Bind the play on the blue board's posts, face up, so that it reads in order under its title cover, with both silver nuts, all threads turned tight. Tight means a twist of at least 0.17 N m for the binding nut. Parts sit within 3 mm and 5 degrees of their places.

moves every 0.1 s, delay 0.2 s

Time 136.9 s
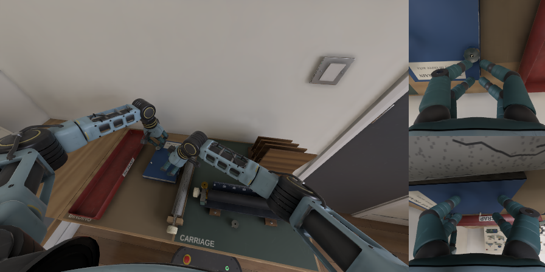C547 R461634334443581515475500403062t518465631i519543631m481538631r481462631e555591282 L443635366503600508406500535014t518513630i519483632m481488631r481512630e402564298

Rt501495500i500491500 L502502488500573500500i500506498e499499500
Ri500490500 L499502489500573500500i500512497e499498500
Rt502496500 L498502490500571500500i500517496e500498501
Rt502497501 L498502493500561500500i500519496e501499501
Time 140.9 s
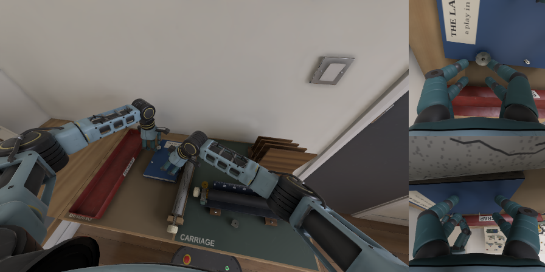C547 R462633335443581515474500403059t519462631i519538631m481538631r481462631e556591283 L436635362492600500502500400031t518525632i519478631m481476631r481524631e402566298

L509501494500428500500
L510501496500428500500t501493499
Ri500496501 L510501497500428500500t501492498
Ri500496501 L510500498500427500500t501491498
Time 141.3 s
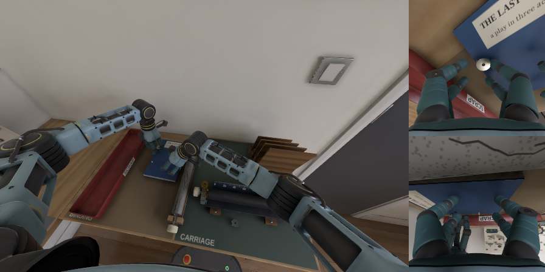C547 R462634335443581515474500403060t519461631i519537631m481538631r481462631e555591283 L438635358495600493578500437036t518529632i519477631m481476631r481524631e402567298

Rt501500501 L510500500500429500500e500503499
L509500501500439500500t500495499e500501500
L507500502500452500500
L505500502500470500500t500502501
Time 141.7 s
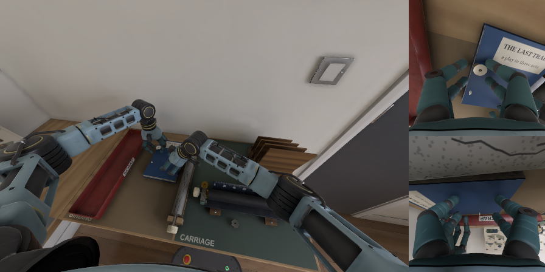C547 R462633335443581515474500403059t519462631i519538631m481538631r481462631e555591283 L442635357502600492598500518028t519521630i519477631m481476631r481524631e402569297

Lt500504501
Rt501499500
hold
hold
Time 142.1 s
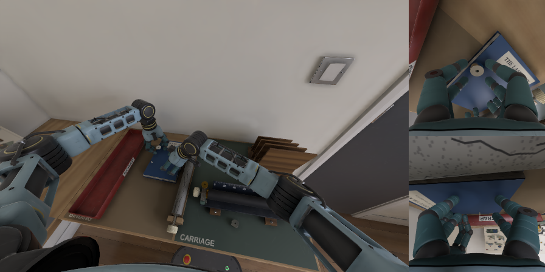C547 R462633335443581515474500403059t519462631i519538631m481538631r481462631e555591283 L444635358505600493586500550029t519522631i519477631m481476631r481524631e402569297

L502500496
L504500493
L505500492
L505500492
Rt501499501
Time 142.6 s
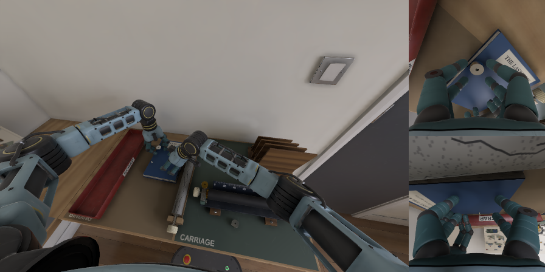C547 R462633335443581515474500403059t519462631i519538631m481538631r481462631e555591283 L444635357505600493586500550030t519523631i519477631m481476631r481524631e401569297

hold
hold
Ri500496500
Rt501498500 L501500500
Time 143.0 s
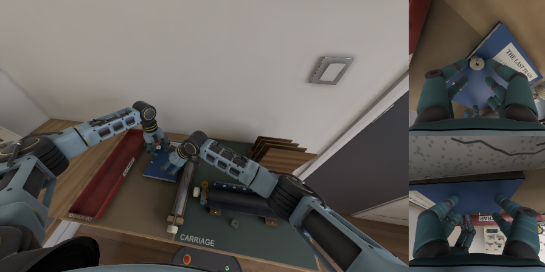C547 R462633335443581515474500403059t519462631i519538631m481538631r481462631e555591283 L445635355505600493586500550030t519523631i519477631m481476631r481524631e401569296

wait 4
L501500500
hold
hold
Lt499489500i500512500m500512500r500488500
Ri500497501
L501501501t500494500i500506500m500507500r500494500
Lt500495497i500511495m500508496r500492496
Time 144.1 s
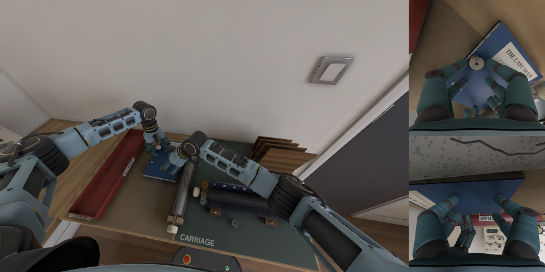C547 R462633335443581515474500403060t519462631i519538631m481538631r481462631e555591283 L446635355505600493586500550027t519521631i519478631m481478631r481522631e401569296

Lt500487493i500524488m500518490r500482490
L500501500t500481490i500533481m500526484r500474484
Rt500499500 Lt500479489i500535479m500524484r500476484
Lt500476489i500537478m500522486r500478486
